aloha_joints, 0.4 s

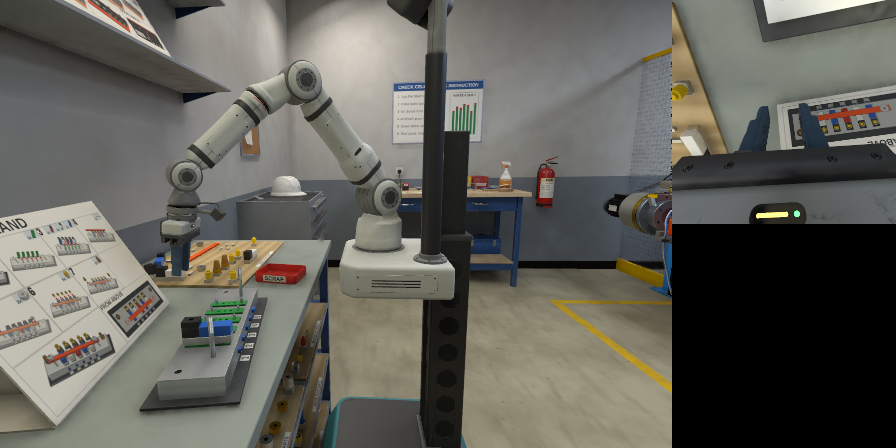R joints -35 34 99 -5 40 -147, 541 319 99, 13 2 -99, -10 100 0, 32. Torso joints 527. Base. Camera 89 1102 347, 9 -98 -18, -100 -9 -2
[-0.609, 0.597, 1.728, -0.093, 0.702, -2.565, 0.30, 0.527, 0.000, 0.000, 0.000]

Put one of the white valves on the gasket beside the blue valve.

[-0.441, 0.615, 1.721, -0.110, 0.641, -2.692, 0.30, 0.527, 0.000, 0.000, 0.000]
